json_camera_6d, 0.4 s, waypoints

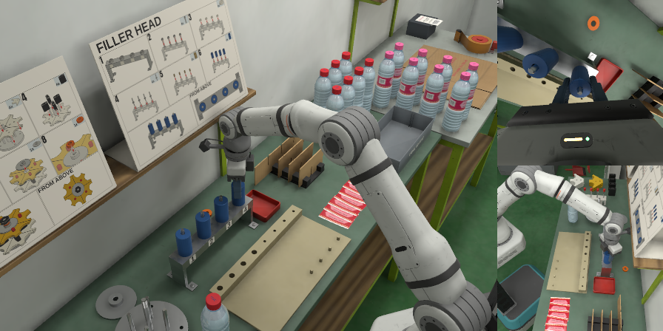R -29 66 1406, 1 78 62, 5 -62 78, 37. Base. Camera 1084, -1 -78 -63
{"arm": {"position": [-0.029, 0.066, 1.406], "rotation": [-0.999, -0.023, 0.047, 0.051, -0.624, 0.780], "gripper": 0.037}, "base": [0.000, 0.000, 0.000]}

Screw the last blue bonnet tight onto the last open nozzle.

{"arm": {"position": [-0.029, 0.066, 1.407], "rotation": [-0.490, -0.540, 0.684, 0.872, -0.315, 0.376], "gripper": 0.000}, "base": [0.000, 0.000, 0.000]}
